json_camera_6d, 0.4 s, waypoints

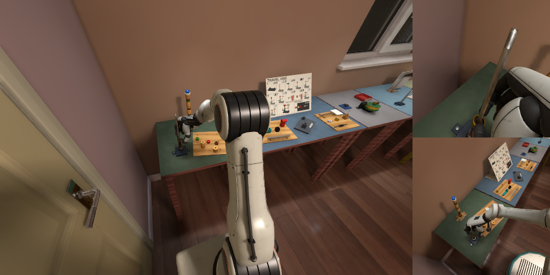R -155 12 929, -31 82 48, -53 -57 63, 7, tips 24 45 154, 25 84 157, 9 63 94, -14 60 84, -30 58 76. Camera 738, 0 -74 -67
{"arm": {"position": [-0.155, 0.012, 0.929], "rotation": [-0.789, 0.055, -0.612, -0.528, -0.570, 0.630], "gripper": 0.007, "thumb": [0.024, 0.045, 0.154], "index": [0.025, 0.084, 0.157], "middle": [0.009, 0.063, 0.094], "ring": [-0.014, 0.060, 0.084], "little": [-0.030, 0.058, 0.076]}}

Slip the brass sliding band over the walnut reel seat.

{"arm": {"position": [-0.156, 0.018, 0.934], "rotation": [-0.789, 0.054, -0.612, -0.528, -0.570, 0.630], "gripper": 0.000, "thumb": [0.024, 0.049, 0.153], "index": [0.026, 0.080, 0.155], "middle": [0.009, 0.063, 0.094], "ring": [-0.014, 0.060, 0.084], "little": [-0.030, 0.058, 0.076]}}
